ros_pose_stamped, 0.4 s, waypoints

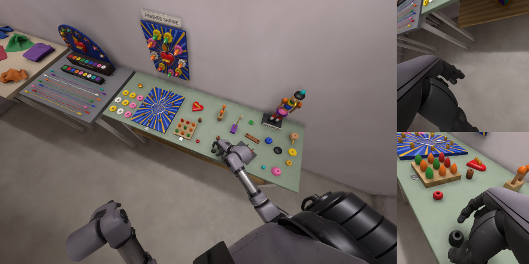R 373 -240 56, 6 37 -93, 97 -26 -4, 27, tips 15 17 124, 23 75 126, 5 43 74, -11 40 66, -27 38 59. L 276 329 226, -34 28 -90, -93 1 36, 96, tips 15 12 123, 26 -105 124, 5 -106 125, -16 -106 122, -40 -102 103. Base. Head -28 66. Camera 213 -28 887, 36 -19 -91, -47 -88 0
right_pose: {position: {x: 0.3731, y: -0.2404, z: 0.0557}, orientation: {x: -0.781, y: -0.595, z: -0.138, w: 0.132}}
right_gripper: {position: 0.0272}
right_thumb: {thumb_x: 0.0150, thumb_y: 0.0171, thumb_z: 0.1243}
right_index: {index_x: 0.0230, index_y: 0.0753, index_z: 0.1256}
right_middle: {middle_x: 0.0050, middle_y: 0.0433, middle_z: 0.0741}
right_ring: {ring_x: -0.0113, ring_y: 0.0399, ring_z: 0.0657}
right_little: {little_x: -0.0271, little_y: 0.0378, little_z: 0.0595}
left_pose: {position: {x: 0.2762, y: 0.3290, z: 0.2255}, orientation: {x: 0.665, y: -0.711, z: -0.224, w: 0.032}}
left_gripper: {position: 0.0960}
left_thumb: {thumb_x: 0.0150, thumb_y: 0.0120, thumb_z: 0.1231}
left_index: {index_x: 0.0259, index_y: -0.1055, index_z: 0.1244}
left_middle: {middle_x: 0.0050, middle_y: -0.1062, middle_z: 0.1253}
left_ring: {ring_x: -0.0161, ring_y: -0.1063, ring_z: 0.1217}
left_little: {little_x: -0.0397, little_y: -0.1020, little_z: 0.1032}
base: {forward: 0.0000, left: 0.0000, turn_left: 0.000}
head: {pan: -0.487, tilt: 1.150}

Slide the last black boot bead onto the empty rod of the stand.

right_pose: {position: {x: 0.3832, y: -0.2437, z: 0.0426}, orientation: {x: -0.781, y: -0.595, z: -0.139, w: 0.132}}
right_gripper: {position: 0.0269}
right_thumb: {thumb_x: 0.0151, thumb_y: 0.0171, thumb_z: 0.1243}
right_index: {index_x: 0.0233, index_y: 0.0754, index_z: 0.1256}
right_middle: {middle_x: 0.0050, middle_y: 0.0435, middle_z: 0.0735}
right_ring: {ring_x: -0.0116, ring_y: 0.0407, ring_z: 0.0654}
right_little: {little_x: -0.0271, little_y: 0.0379, little_z: 0.0597}
left_pose: {position: {x: 0.2762, y: 0.3286, z: 0.2254}, orientation: {x: 0.665, y: -0.711, z: -0.224, w: 0.032}}
base: {forward: 0.0002, left: 0.0001, turn_left: 0.000}
